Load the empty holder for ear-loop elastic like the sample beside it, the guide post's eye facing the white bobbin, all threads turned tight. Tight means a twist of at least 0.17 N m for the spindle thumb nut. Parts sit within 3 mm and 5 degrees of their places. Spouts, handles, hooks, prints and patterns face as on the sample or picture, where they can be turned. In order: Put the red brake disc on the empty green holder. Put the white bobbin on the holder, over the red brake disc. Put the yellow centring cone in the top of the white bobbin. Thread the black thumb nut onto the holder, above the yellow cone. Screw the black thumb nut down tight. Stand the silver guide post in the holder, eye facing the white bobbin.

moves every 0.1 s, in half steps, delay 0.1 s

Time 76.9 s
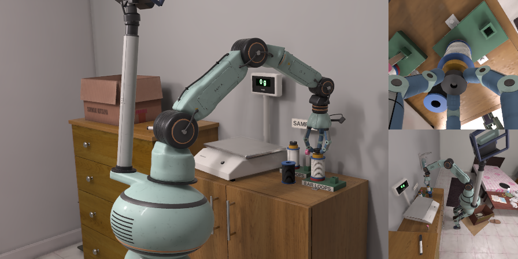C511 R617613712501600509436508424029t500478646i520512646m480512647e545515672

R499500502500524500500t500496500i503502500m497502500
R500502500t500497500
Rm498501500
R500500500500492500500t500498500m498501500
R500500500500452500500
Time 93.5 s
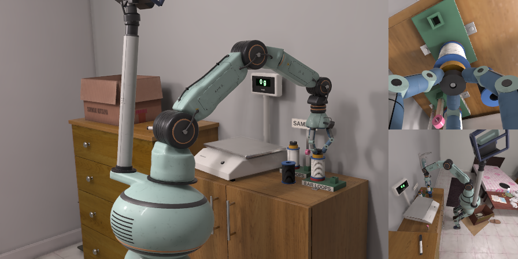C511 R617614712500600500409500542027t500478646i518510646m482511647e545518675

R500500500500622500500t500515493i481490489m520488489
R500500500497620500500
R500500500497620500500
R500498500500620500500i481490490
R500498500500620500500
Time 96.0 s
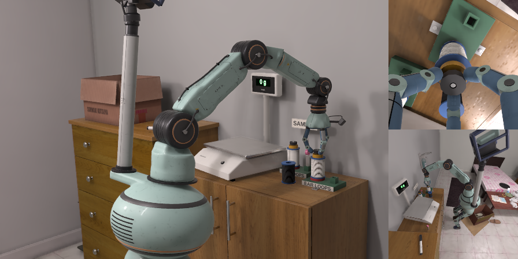C511 R617614712500600500422500438032t500476646i521512646m480513647e546518675

Rt500498500i503502500m497501500
R500500500500478500500
R500500500500434500500
R500500500502398501500
R500500500502388501500
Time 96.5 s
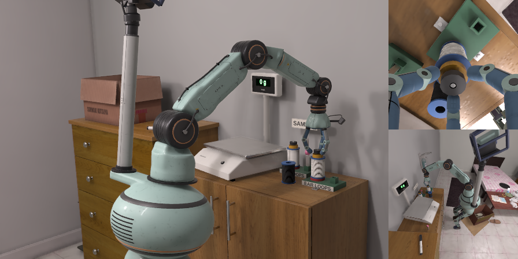C511 R617614712500600500455500411040t500473646i524514646m476514647e546518675

R500500500500386500500
R500500500500384500500
R500500500502384501500t500499500
R500500500502384501500
R500500500502386501500
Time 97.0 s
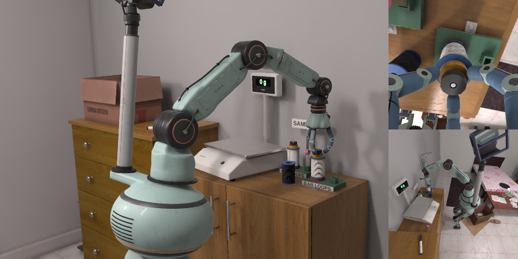C511 R617615712500600500548500412040t500472646i524514646m476514647e546519675

R500500500502386501500
R500500500503384500500
R500500500503384500500
R500500500500386500500
R500500500500384500500
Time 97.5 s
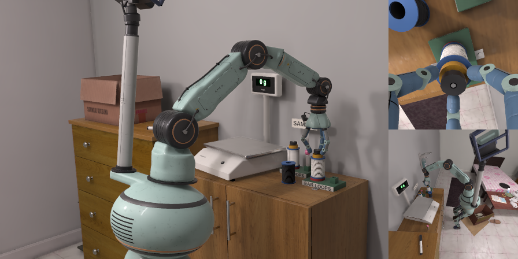C511 R617615712500600500599500511040t500472646i524514646m476514647e546518675

R500500500500384500500
R500500500502386501500
R500500500502386501500
R500500500500384500500
R500500500500388500500
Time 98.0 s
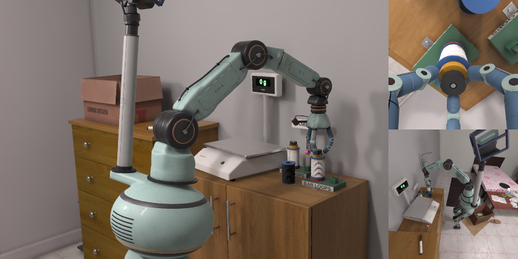C511 R617615712500600500547500588040t500472646i524514646m476514647e546518675

R500500500502386501500
R500500500502386501500
R500500500500386500500
R500500500501384498500t500504500i497498500m504497500
R500500500503386500500
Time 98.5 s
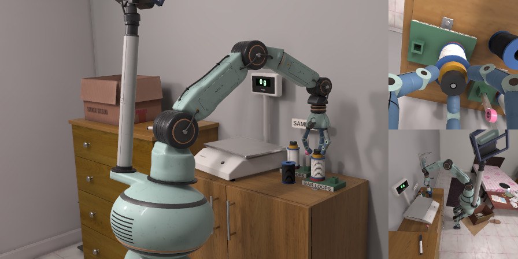C511 R617615712500600500437500577039t500472646i524514646m477514647e546518675

R500500500502406501500t500504500i497498500m505497500
R500500500500454500500t500504500i496498500m505497500
R500500500500486500500t500504500m501500499
Rt500504500i496498500m500501499
Rt500502499i497498499m506498498
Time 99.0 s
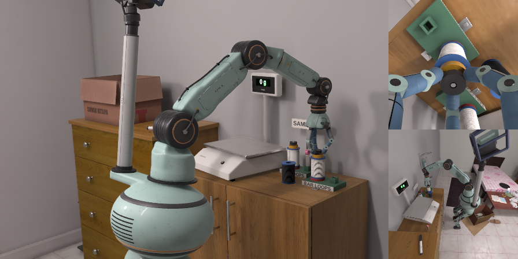C511 R617614712500600500410500543030t500477647i520512647m479511647e546518675

R500500500500522500500t500509496i489493494m516491493
R500500500498564499500t500515492i481489489m523487488
R498500499498598499500t500517491i479488487m524486486
R498498499500608500500t500519490i476487485m526485484
R500498500499608502500t500521489i474485483m528484481
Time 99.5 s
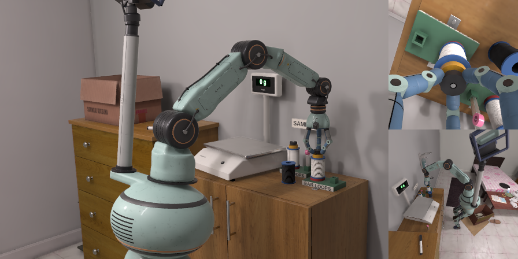C511 R617615712500600500444500583026t500479646i518511645m482510646e546518675

R500498500499608502500t500523488i472484481m531482479
R498498499498610499500
R498498499498610499500
R498498499500612500500
R500498500500612500500
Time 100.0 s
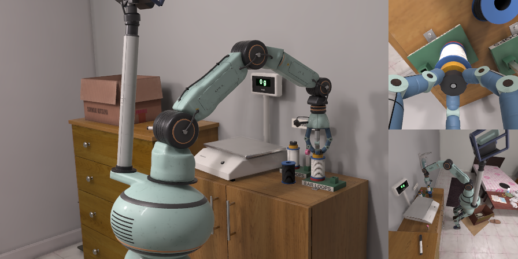C511 R617615712500600500541500591026t500479645i518511645m482510646e546518675

R500498500499608502500
R500498500499610502500
R500498500498610499500
R500498500498610499500
R500496500500610500500
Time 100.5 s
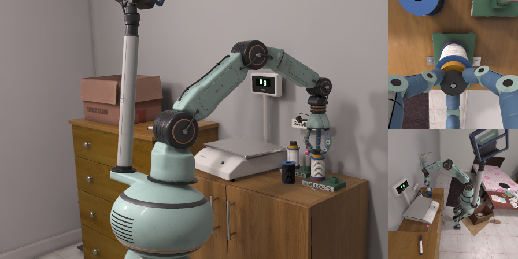C511 R617615712500600500599500512026t500479645i518510645m482510646e546519675

R500496500500610500500
R500498500498610499500
R500498500498612499500
R500496500500610500500
R500496500500610500500
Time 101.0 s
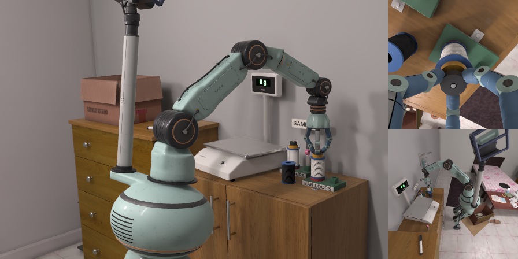C511 R617615712500600500561500421026t500479645i518511645m482510646e546519675

R500496500500596500500
R500496500498570499500t500519491i476488486m524484485
R500496500498548499500t500517491i477490487m522484486
R500498500500542500500t500520490i473489485m524482484
R501498498500536500500t500523488i469489482m526478481
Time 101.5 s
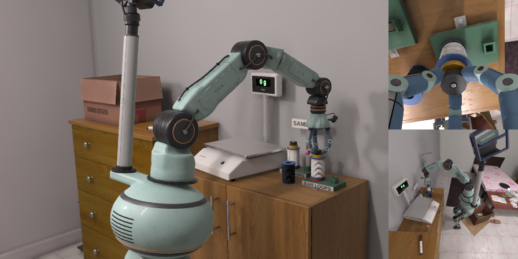C511 R616615712500600500492500400027t500479646i521507645m484513646e546518675

R501498498500524500500t500523487i467490480m527476479
R500498500500516500500i467492480m526476479
R501498498500514500500i466492480
R501496498500514500500
R501496498500514500500i466493480m524474479
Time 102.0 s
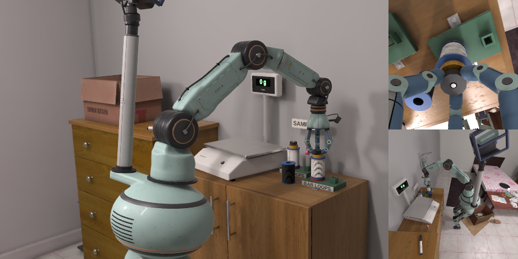C511 R616615712500600500477500403026t500479645i521507645m485513646e546519675

R501498498500516500500
R501498498500516500500i465494480m523472479
R500500500500496500500
Ri465496481m523470478
hold
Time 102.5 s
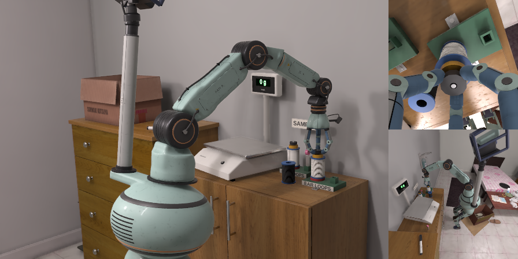C511 R617615712499600500473500404025t500480645i520507645m485514646e546519675

Ri465497481m523470478
hold
Rt500516492i474493487m521480485
R498498499t500505498i492499497m505493497
Rt500499500i501500500m499500500
Rt500497500i502502500m497501500
Rt500495500i503504500m494502500
Rt500493500i504507500m490502500
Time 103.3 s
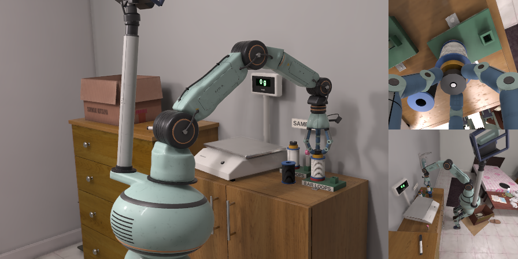C511 R616615712499600500472500404033t500475646i523508646m482515646e546518675

Ri503506501m492501500
Rt500497501m495500500
Ri500502501m498499500
R500498500
R500492500501496498500i500501500
R497476503503484497500
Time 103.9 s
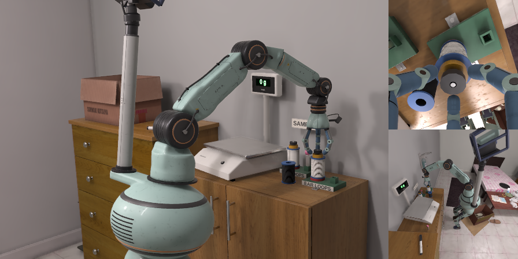C511 R616614712500600500472500404044t500470647i526514647m474515646e545518675

R489460507505468494500t500505500i495498500m504497500
R466452519508446491500
R445456532509432486500i496498500
R423472545508426484500t500504499i494497498m505497499
R411490554507430482500t500511496i487492494m513493495
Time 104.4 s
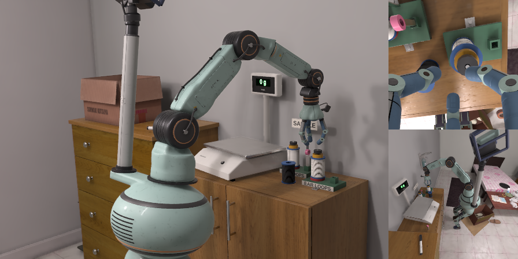C511 R610605716506600506510506401035t500475647i522513647m477513646e537508673

R406500557504432483500t500500501i501500500m501500500
R404502556503432481500t500497501m497502501
R406502557501432480500i507504503
R406500557502432478500
R406500557501434477500
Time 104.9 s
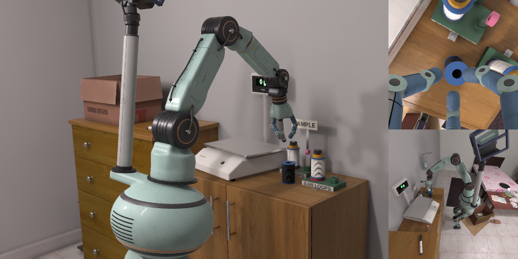C511 R583604733518597518574499433032t500476646i521512646m480512646e517495672

R407502555496434476500
R409504557495434475500
R407504558492434475500
R406504560489434475500
R408504561485434474500
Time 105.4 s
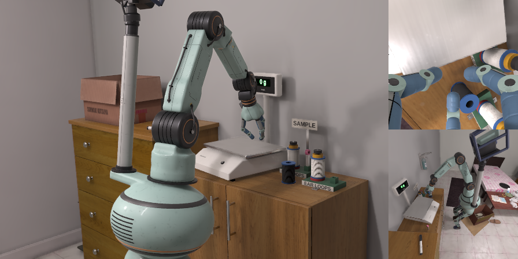C511 R560604748526593527596478483033t500476646i521512647m479512646e508492673

R409506562482436475500
R412508562479436478500
R412508565475434480500
R412510565473434480500
R412510565471434481500
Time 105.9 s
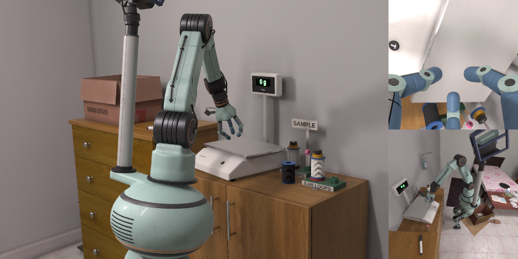C511 R535606765530591527579460546033t500476646i521512647m479512646e500494682

R411510566470432483500
R413510568469432484500
R414512569467432486500
R414512566466432487500
R413512568465430489500
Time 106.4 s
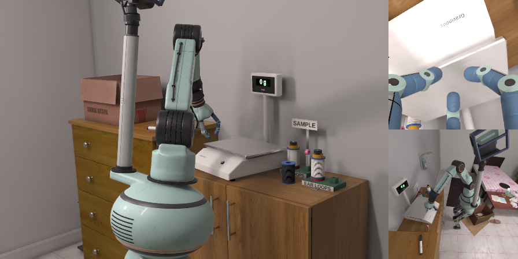C511 R511609783531593519528472592033t500476646i521512647m479512646e492503698

R413512568466430490500
R417512566467430493500
R420516561468432494500
R431522555470436496500
R455526535477450496500
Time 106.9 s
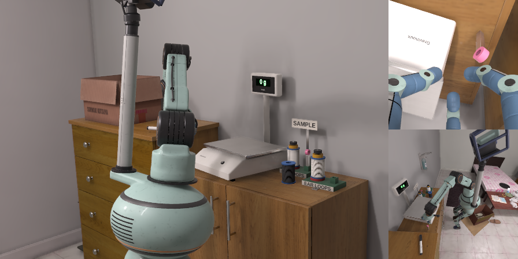C511 R486613802531595507459507591033t500476646i521512647m479512646e477526718

R479526519486466498500
R492516506494484501500
hold
hold
hold
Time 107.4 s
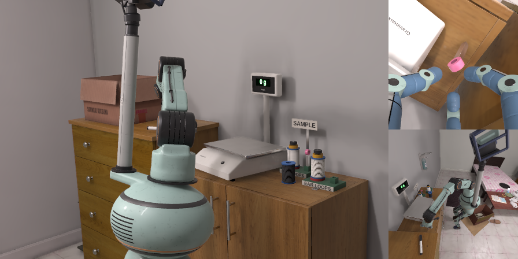C511 R481617805530595504441516579033t500476646i521512647m479512646e475531721

R503510497500498500500
R502522494501494498500
R501534496
R501538498500498500500
R501536498500498500500
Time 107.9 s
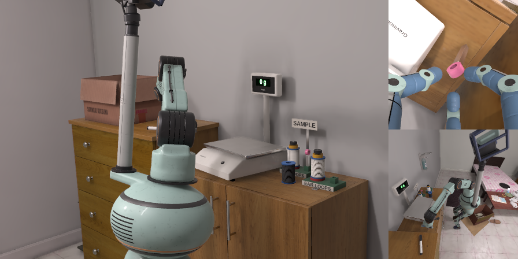C511 R482623804531595506439515577033t500476646i521512647m479512646e475532721

R500528500t500505500i495497500m504497500
R500516500t500511500i490494500m509494500
R500508500t500511500i489494500m510494500
Rt500506500i495498500m505497500
R500502500t500509496i488493493m511494494
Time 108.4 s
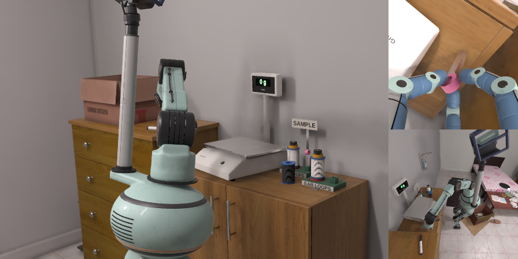C511 R482628804531595506438515577013t500486647i512507647m487507647e475534722

Rt500517490i478487484m522488485
Rt500514491i482489487m518490487
R500500500t500514492i481489487m520489487
Rt500517490i478487483m523487483
Rt500518489i476485481m525486481
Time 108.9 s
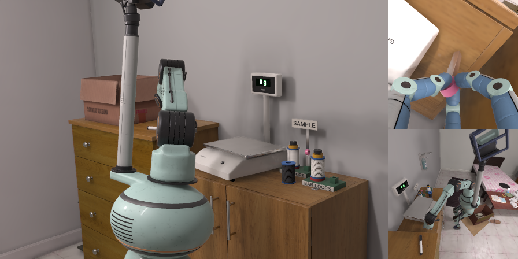C511 R482628804531595506438515577005t500490644i508505644m490505645e475534722

Rt500519488i476485480m526486479
R498498499t500520487i475485479m527486478
R498484496i475484478m528485477
R498466490499498502500t500521486i474484478
R498442483499494502500i474484477m529485475
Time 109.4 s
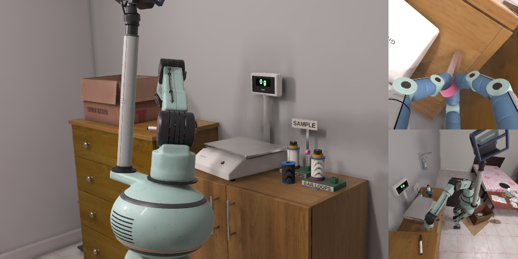C511 R482626804531595506438515577005t500490644i508505644m490505645e476531721

R502422473499492502500t500522485i473483477m530484475
R517418457500490503500t500523485i473483476m530484474
R537424443500490503500t500523484i472482475m531484473
R558444434499490502500t500525483i471481473m533483470
R572466429499490502500t500526481i469481470m534482467
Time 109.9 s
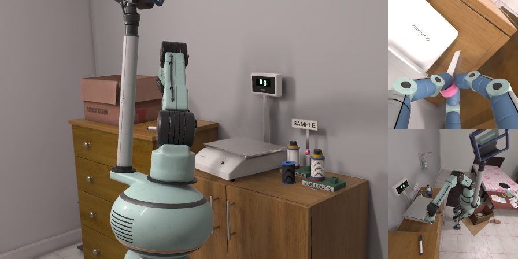C511 R485608795528596509432514572005t500490644i508505644m490505645e480515710

R579478427499490502500
R579482427499490502500
R579482427499490502500
R580482429499492502500
R580482429499492502500
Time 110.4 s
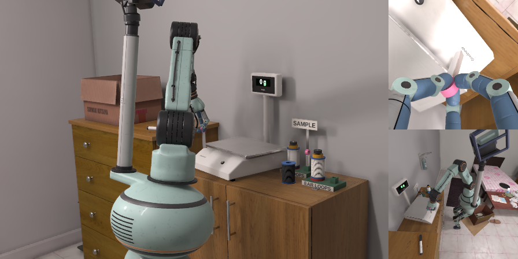C511 R508601773526596511424513564004t500490644i507505644m490505645e492496689

R579482427499490502500
R580482426499490502500
R577482429499492502500
R580484429499492502500
R580488429499490502500
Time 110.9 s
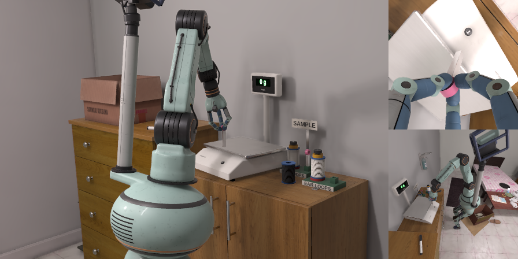C511 R530596753523596513419511557004t500490644i507505644m490505645e498489672

R580494432500490500500i470480471
R585500433500490500500
R585506435500492500500
R588512435499490502500
R585516438500490500500
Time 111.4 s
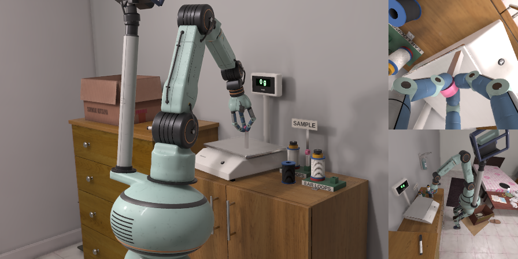C511 R550595736520597516414510550004t500490644i508505644m490505645e501486664

R587520439500490500500
R587522439500490500500
R587522439500490500500m534481466
R588522441500490500500
R588522441498490499500
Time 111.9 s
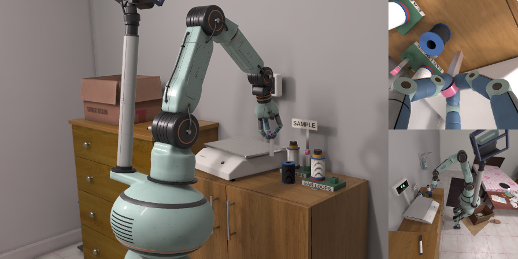C511 R577601718517597518409508541004t500490644i508505644m490505645e512490663

R587522439498490499500
R587522439501490498500
R587522439501490498500
R587522442500492500500
R592524449500490500500
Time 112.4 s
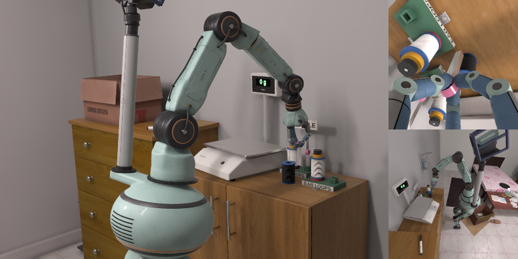C511 R598607703516597520406508533004t500490644i508505644m490505645e524495662

R594526461501490498500
R591526485501490498500
R584524505500492500500
R564520517500494500500
R542514519501496498500
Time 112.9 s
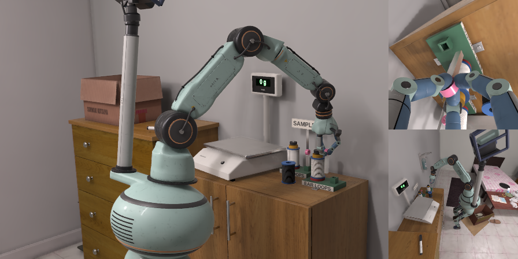C511 R623613695513597522403507525004t500490644i508505644m490505645e543508661

R518506513
Rt499526481i470481472m535481465
hold
hold
R500500500
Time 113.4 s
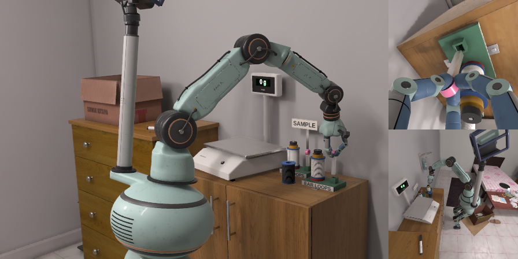C511 R628615698513597522403508523004t500490644i508505644m490505645e547513663

R500504497501500498500
R499508494503502497500
R499508494504502495500
R501510493504502495500
R501510496
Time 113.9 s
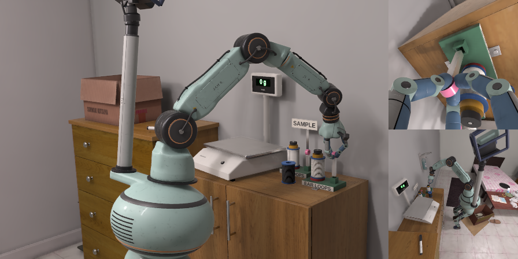C511 R628617697516596524403510524004t500490644i508505644m490505645e546512662

R500512497
R500512500
R500512500
R500500500
hold
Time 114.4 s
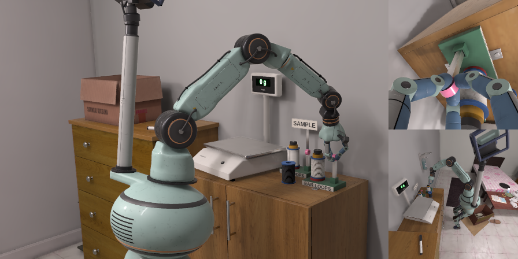C511 R628619696516595525404510524004t500490644i508505644m490505645e547513662

hold
Rt499526482i471480473
hold
hold
R500504500
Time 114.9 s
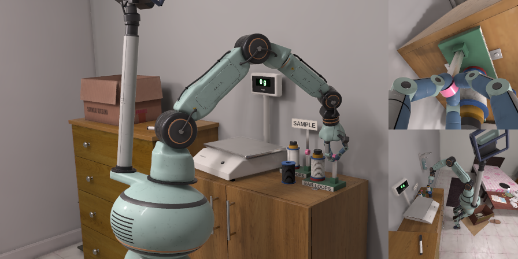C511 R628619697516596525404510524004t500490644i508504644m490505645e547513662

R498510499
R498516499
R500520500t499526481i470481473m534480464
R500524500
R497526500
R497524500
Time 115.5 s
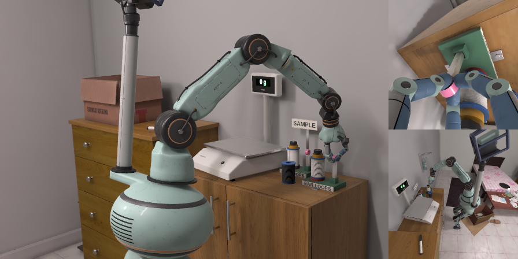C511 R628621696517595525404511525004t500490644i508504644m490505644e548514662

hold
Rt499526482i471482474
Rt499526482
Rt499526481
R499520502t499526481
R499526502t499526481
R499528502t499526481
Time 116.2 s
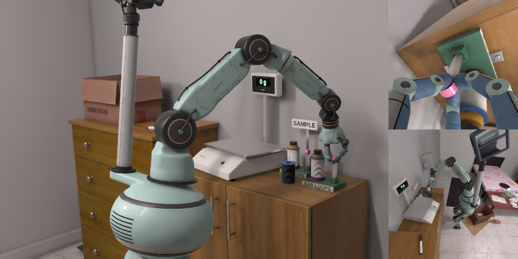C511 R628622696517595525404511524004t500490644i507505644m490505644e548514662

R500528500t499526481
R498528499t499526481
R497528500t499526481
Rt499526481
Rt500527481i468481469m534481468
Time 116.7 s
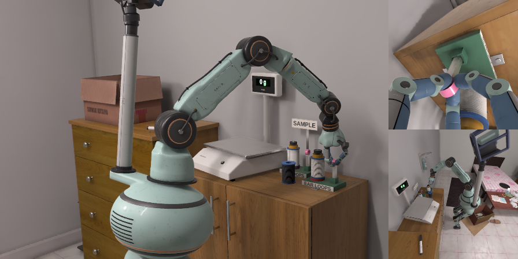C511 R628624696517595525404511525004t500490644i507505644m490505644e549515662

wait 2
R499514502
R499506502t500521487i475485479m527485478
R500504500t500508496i490494494m510494494
R500502500t500499500i501500500m499500500
Rt500497500i502501500m497502500
